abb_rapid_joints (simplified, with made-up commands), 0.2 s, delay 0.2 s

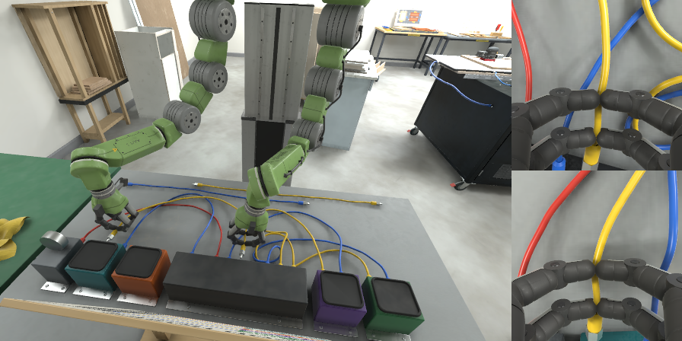R joints 29 14 26 52 142 114 24, 507 -430 36, -1 1 -100, 0 100 1, 0, tips 19 -8 131, 18 7 131, -18 7 131, -18 -8 131. L joints -22 20 0 79 151 117 82, 501 -27 40, -1 -20 -98, -13 97 -19, 0, tips 19 9 131, 18 -5 131, -18 -8 131, -18 8 131. Torso joints 811. Base. Camera 947 52 662, -79 -9 -61, -13 99 3
T_ROB_R: MoveAbsJ [28.6,14.4,26.3,52.2,142.4,114.3,23.6], v10, fine, tool0;
T_ROB_R: g_MoveTo 0.0;
T_ROB_R: Set_thumb [18.7,-8.3,131.3];
T_ROB_R: Set_index [18.4,6.9,131.0];
T_ROB_R: Set_middle [-18.4,6.7,131.0];
T_ROB_R: Set_ring [-18.4,-8.0,131.0];
T_ROB_L: MoveAbsJ [-22.4,19.9,0.1,79.5,151.4,117.3,81.6], v10, fine, tool0;
T_ROB_L: g_MoveTo 0.0;
T_ROB_L: Set_thumb [18.8,9.5,131.0];
T_ROB_L: Set_index [18.4,-5.4,131.1];
T_ROB_L: Set_middle [-18.4,-7.9,131.4];
T_ROB_L: Set_ring [-18.4,7.8,130.7];
Set_torso [811.0];
Set_base [0.0,0.0,0.0];

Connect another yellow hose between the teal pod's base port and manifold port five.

T_ROB_R: MoveAbsJ [28.6,15.5,25.1,51.3,143.5,112.3,23.2], v30, fine, tool0;
T_ROB_R: Set_thumb [18.7,3.7,123.3];
T_ROB_R: Set_index [18.4,-12.1,119.0];
T_ROB_R: Set_middle [-18.4,-11.3,119.0];
T_ROB_R: Set_ring [-18.4,11.0,118.9];
T_ROB_L: MoveAbsJ [-22.2,21.7,-0.9,76.8,153.7,113.9,81.4], v60, fine, tool0;
T_ROB_L: Set_thumb [18.8,-6.5,120.0];
T_ROB_L: Set_index [18.4,17.6,113.1];
T_ROB_L: Set_middle [-18.4,16.1,113.4];
T_ROB_L: Set_ring [-18.4,-15.2,113.7];
Set_base [0.0,-0.1,0.0];
